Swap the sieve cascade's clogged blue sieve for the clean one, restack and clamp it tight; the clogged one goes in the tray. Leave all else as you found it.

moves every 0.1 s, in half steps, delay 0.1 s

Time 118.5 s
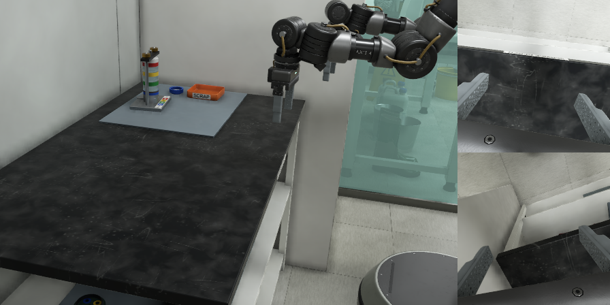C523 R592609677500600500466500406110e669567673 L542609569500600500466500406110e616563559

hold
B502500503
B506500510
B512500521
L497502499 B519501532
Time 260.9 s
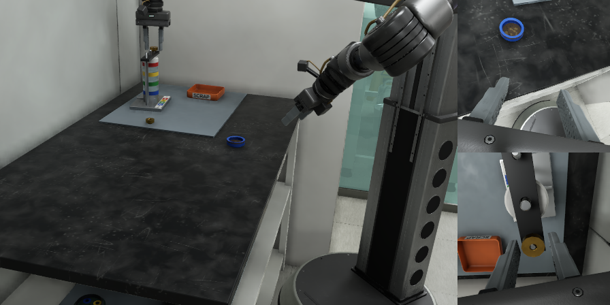C523 R439594688500600500400500496037e495496688 L550616579453576545569500572062e582542484

R500500500500464500500
hold
R502498500
hold
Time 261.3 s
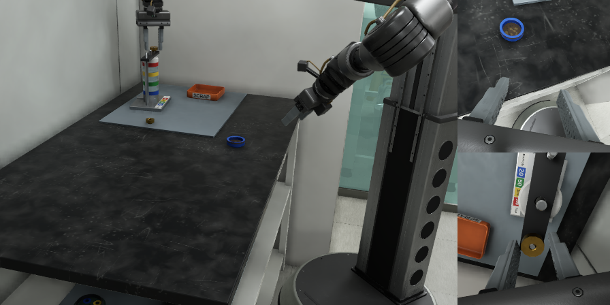C523 R439595688500600500404500471037e494495687 L550616579453576545569500572062e582542484

R500500500500500500500
R500500500
R500500500500500500493
hold
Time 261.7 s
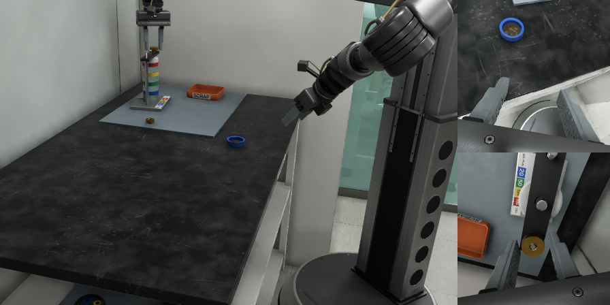C523 R439594688500600500404500471037e494495687 L550616579453576545569500572062e582542484

hold
R502500498500500500493
hold
R500500498500500500493
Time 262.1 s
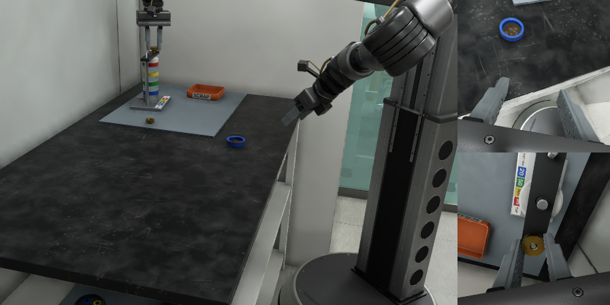C523 R439595688500600500404500471026e494495688 L550616579453576545569500572062e582542484

hold
hold
R500500498500504500500
R500500498500524500500
R500500498500550500500
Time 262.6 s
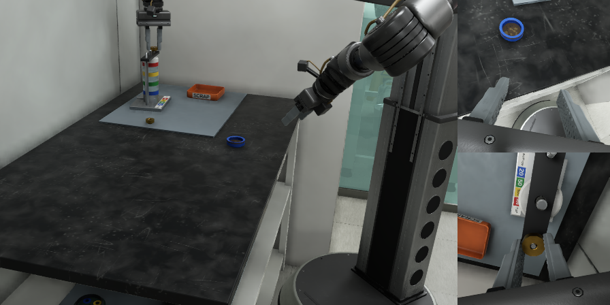C523 R439595688500600500403500477026e495495688 L550616579453576545569500572062e582542484

R500500498500580500500
R500500498500600500500
R500500498500612500500
R498500498500614500500
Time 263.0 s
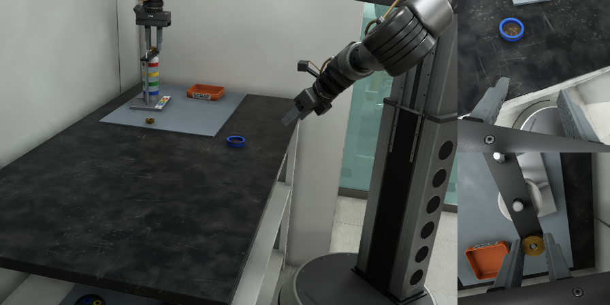C523 R439595688500600500405500532026e495497688 L550616579453576545569500572062e582542484

R498500498500614500500
R498500498500614500500
R498500498500614500500
R498500498500612502500
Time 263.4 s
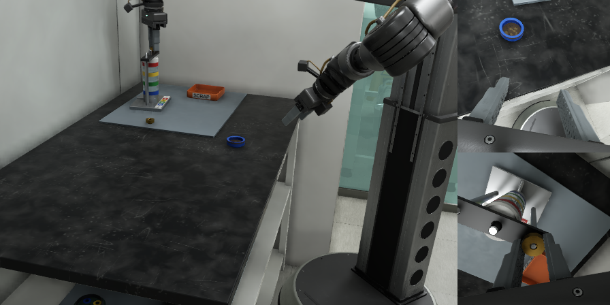C523 R439595688501600500469500595026e495501688 L550616579453576545569500572062e582542484

R498500498500614502500
R496500501500614502500
R496500501500612502500
R496500501500612502500
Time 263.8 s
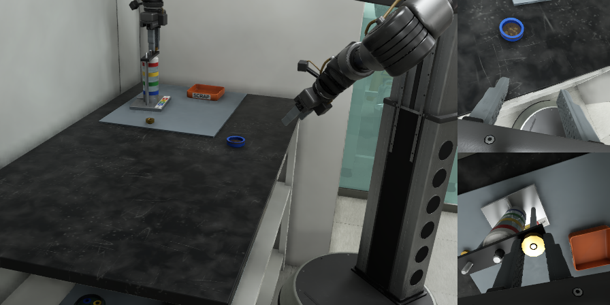C523 R439595687501600500538500592026e496503688 L550616579453576545569500572062e582542484

R496500501500614502500
R496500501500614500500
R498500502500614500500
R498500502500614502500
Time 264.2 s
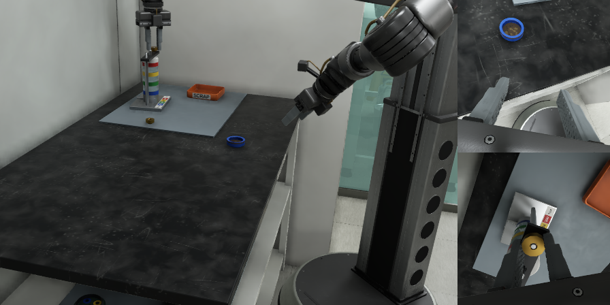C523 R439595687500600500593500536026e496506688 L550616579453576545569500572062e582542484

R498498502502614500500
R498500502500612500500e500500498
R500500502500612500500
R500500502500614500500e500496502
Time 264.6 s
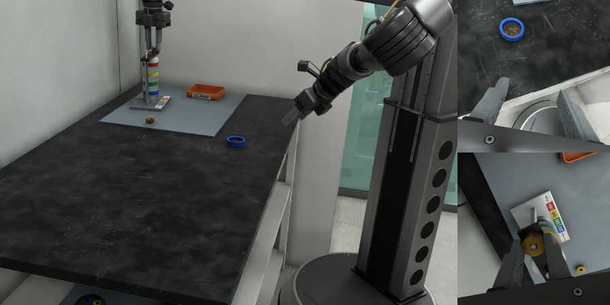C523 R439595687500600500590500457026e496507688 L550616579453576545569500572062e582542484

R500500502502614500500
R500500502502612500500e502496500
R500500502500612500500
R500498500500612500500e502498502
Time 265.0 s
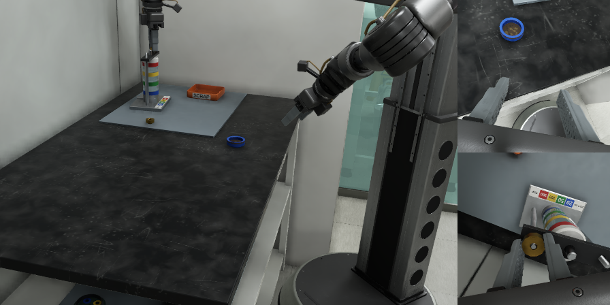C523 R439595687500600500520500402026e496507688 L550616579453576545569500572062e582542484

R502498500500614500500
R502500500500610500500e500500502
R502500500500604500500
R502500500500592500500
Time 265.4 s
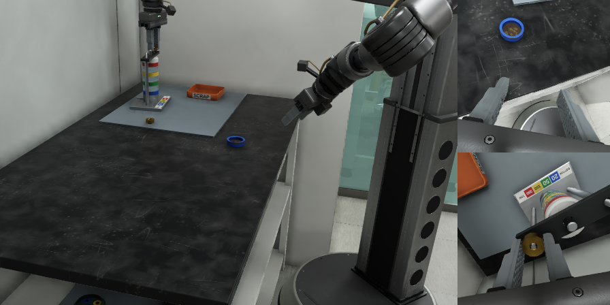C523 R439595688500600500444500417026e496507688 L549616579453576545569500572062e582542484

R502498500500558500500
hold
hold
hold
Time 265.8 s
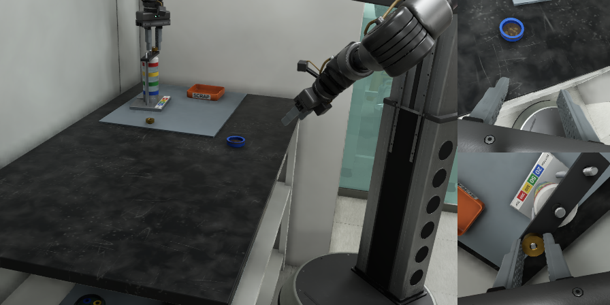C523 R439595688500600500424500434026e496508688 L549616579453576545569500572062e582542484

hold
R500498498500500500511
hold
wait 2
R502500500500496500500
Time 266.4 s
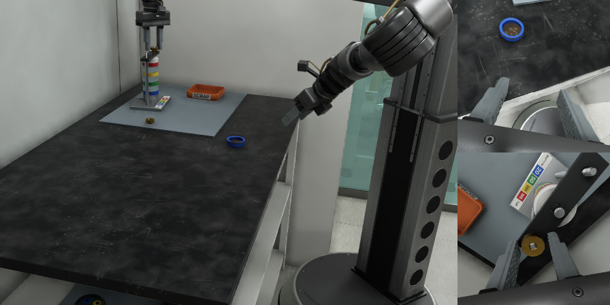C523 R439595687500600500424500434037e496508688 L550616579453576545569500572062e582542484

R502500500500476500500
R500500502500450500500
R500500500500420500500
R500500500500398500500
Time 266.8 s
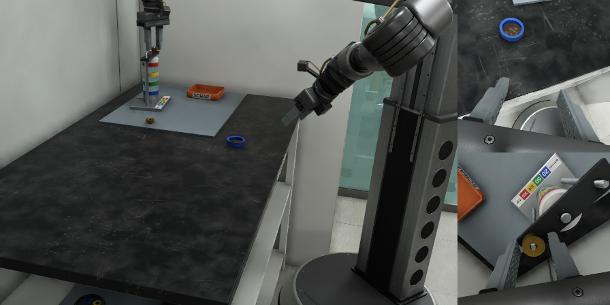C523 R439595688500600500443500418037e496508688 L550616579453576545569500572062e582542484

R500498500500390500500
R500498500502388500500
R500500498500388500500e500482500
R502500500500388500500
